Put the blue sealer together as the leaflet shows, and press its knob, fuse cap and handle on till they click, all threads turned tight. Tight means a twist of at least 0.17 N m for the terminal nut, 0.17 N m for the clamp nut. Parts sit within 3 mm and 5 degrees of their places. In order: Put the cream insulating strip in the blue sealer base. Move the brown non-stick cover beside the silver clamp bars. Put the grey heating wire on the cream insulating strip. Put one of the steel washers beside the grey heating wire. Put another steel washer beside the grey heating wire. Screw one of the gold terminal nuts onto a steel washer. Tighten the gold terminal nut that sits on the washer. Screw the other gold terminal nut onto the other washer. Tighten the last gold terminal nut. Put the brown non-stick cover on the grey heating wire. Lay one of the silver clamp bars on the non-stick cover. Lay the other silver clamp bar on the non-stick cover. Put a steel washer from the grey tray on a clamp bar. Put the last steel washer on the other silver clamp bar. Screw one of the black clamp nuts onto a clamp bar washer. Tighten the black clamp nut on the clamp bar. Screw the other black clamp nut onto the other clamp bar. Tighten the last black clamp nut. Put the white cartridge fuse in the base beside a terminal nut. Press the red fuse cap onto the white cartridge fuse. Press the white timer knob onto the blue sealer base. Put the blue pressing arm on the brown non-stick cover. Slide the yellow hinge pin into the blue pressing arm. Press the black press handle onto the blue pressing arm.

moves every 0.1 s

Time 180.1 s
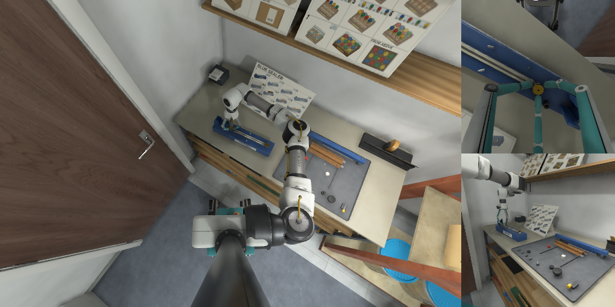C569 R500755396498600499412499547031t500478699i518511699m481511700e569670340

hold
Ri501500500
hold
hold
hold
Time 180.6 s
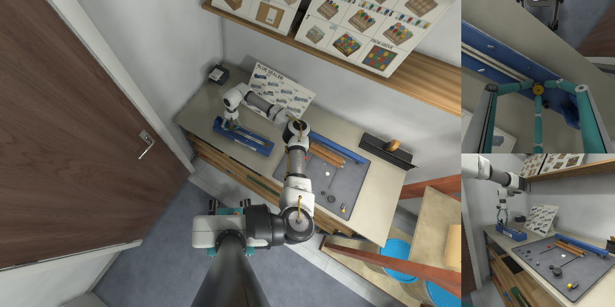C569 R500755396498600499412499547032t500478700i519511699m481511700e569670340

hold
R499499499500484499500
R499499499500466499500
R499499499500449500500
R499498499500439500500
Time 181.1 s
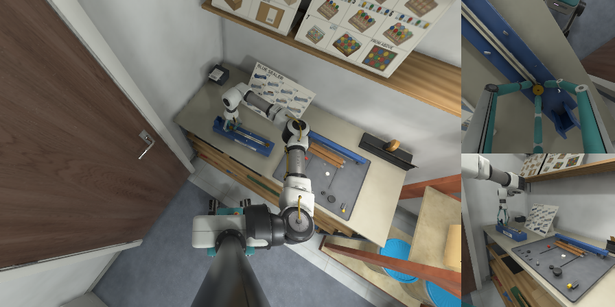C569 R500755396499600499400499508032t500478700i519511699m481511700e569670340

R499499499500433500500
R499499499501431500500
R499499499500431500500
R499499499500431500500
R499499499500431500500
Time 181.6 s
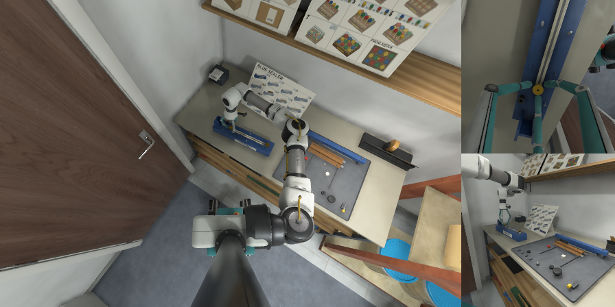C569 R500755396500600498441499419032t500478700i519511699m481511700e568669341

R498499498500430500500
R499498498501430500500
R499498498501430500500
R499499499500431500500
R499499499500431500500
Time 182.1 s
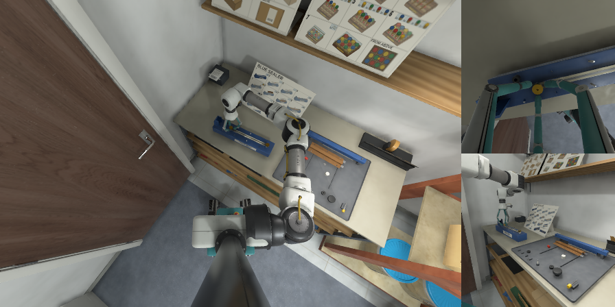C569 R500755396501600499540499408032t500478700i519511699m481511700e568668341

R499499499500431500500
R499498499500430500500
R499498499500430500500
R499499499500430500500
R499499499500431500500
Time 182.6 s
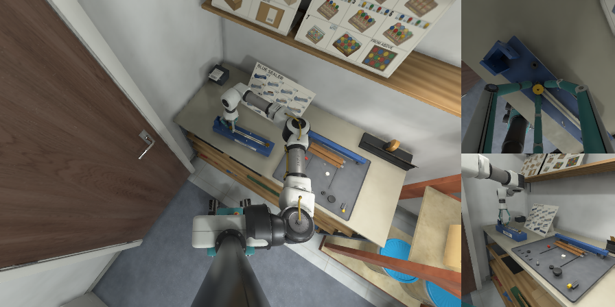C569 R500755396501600500599499488032t500478700i519511699m481511700e568667341

R500499498500431500500
R499499498500431500500
R499499499500430500500
R500499499500430500500
R500499499500430500500
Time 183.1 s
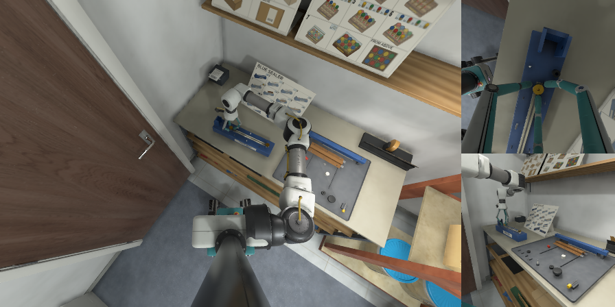C569 R500755396500600501561499579032t500478700i519511699m481511700e569667341

R500499499500431500500
R499499499500432500500
R499499499500438500500
R499499499500447500500t500503500i498499500m503499500
R500499499500464500500t500505500i496498500m505497500
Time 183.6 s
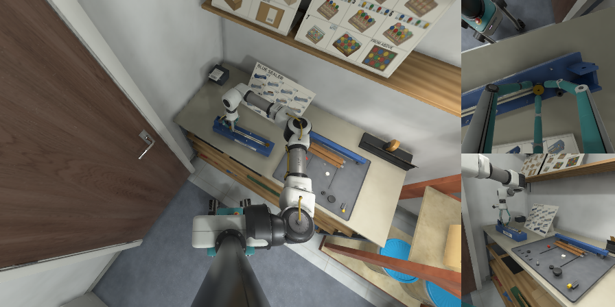C569 R500755396499600500474499597029t500479700i518511699m482510700e569667341

R499499499500481500500t500505500
Rt500505500i496498500m504497500
Rt500501500i500499500m501499500
R499498499t500507497i491495497m510494496
Rt500515494i482489492m520489491
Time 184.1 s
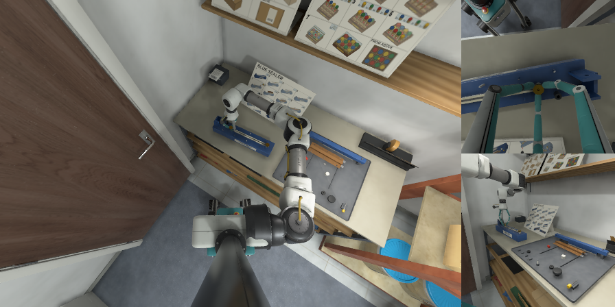C569 R500755396499600500464499593021t500484699i515509699m485508700e569667341

Rt500514495i482490493m519489492
R499498499i483491494
R499498499500505500500i484492494m518490493
R499498499500519500500
R499498499500536500500
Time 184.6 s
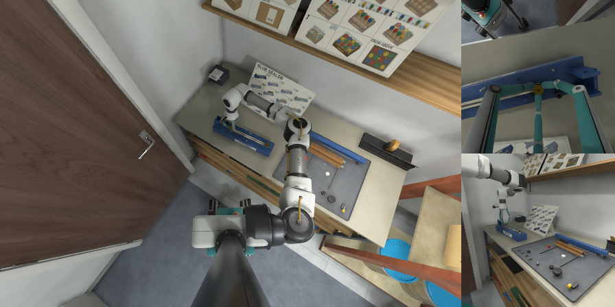C569 R500755396499600500476500597018t500485699i515507699m487508699e569667341

R499498499500552500500
R499498499500562500500t500512496i482494494m517489493
R499498499500567500500e500498500
R499498499500569500500
R499498499500569499500t500513496m518488493
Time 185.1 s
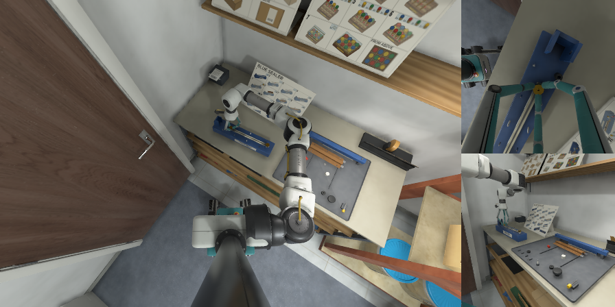C569 R500755396499600501564500577018t500485699i514507699m487508699e569667341

R500498499500569500500i481493493m519488492
R500498499500570500500i480493493m519487492
R500498499501570500500t500512496i482494494m517489493
R500498499500570499500t500514495i480493493m519488492
R500498498500569499500t500517494i478492491m522486490
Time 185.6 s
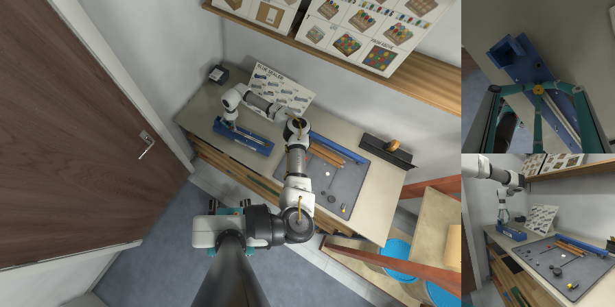C569 R500755396501600501599500484018t500485699i514507699m486507699e569667341

R500498498500569500500t500519493i475491490m525485489
R500498498500569500500
R500498498500570500500
R500498498500570499500m525485488
R499498498500570499500
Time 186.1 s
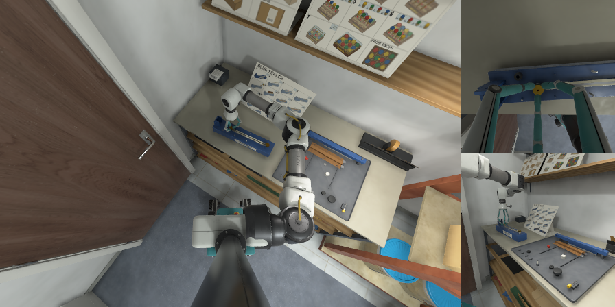C569 R500755396501600500537499407018t500485699i513507698m486507699e568668341

R499498498500569500500
R499498498500569500500
R499498498500569500500
R499498498500569500500
R499498498500570500500
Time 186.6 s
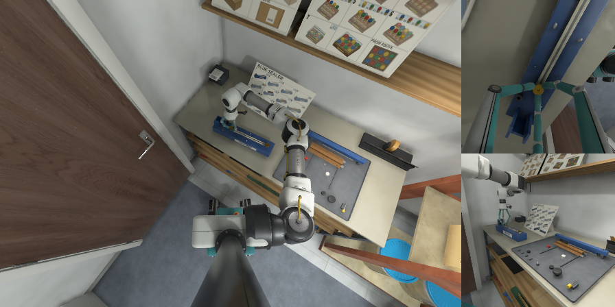C569 R500755396500600499439499421018t500485698i513508698m486507699e568669340

R499498498500570500500
R499498498500570500500
R499498498500569500500e501500500
R499498498500567500500
R499498499500561500500
